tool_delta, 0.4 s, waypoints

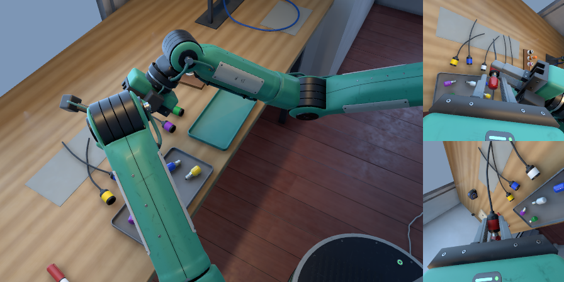R -194 573 480, -64 66 -40, 71 71 5, 25. L -178 548 447, -18 81 56, 51 -41 75, 32. Camera 1578, 0 80 61, 100 0 0

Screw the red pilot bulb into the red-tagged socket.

R500500500500500500489 L500499501499508496499
